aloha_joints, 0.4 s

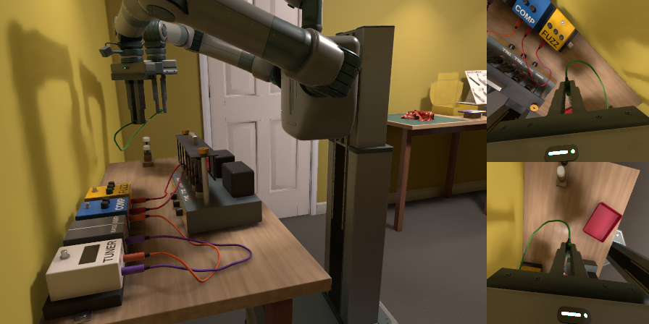R joints 114 34 -100 109 110 -88 -28, 546 -143 255, 0 0 -100, -98 -18 0, 12. L joints 115 16 -105 92 113 -82 -50, 599 21 243, 1 0 -100, 85 -52 1, 13. Torso joints 653. Base. Camera 415 1064 377, -12 -96 -26, -99 13 -3
[2.005, 0.287, -1.833, 1.613, 1.973, -1.426, -0.878, 0.10, 1.996, 0.597, -1.737, 1.902, 1.924, -1.538, -0.484, 0.10, 0.653, 0.000, 0.000, 0.000]

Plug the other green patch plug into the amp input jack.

[2.141, 0.483, -1.956, 1.763, 2.049, -1.398, -0.184, 0.00, 2.043, 0.403, -1.785, 1.787, 1.994, -1.470, 0.129, 0.00, 0.653, 0.000, 0.000, 0.000]
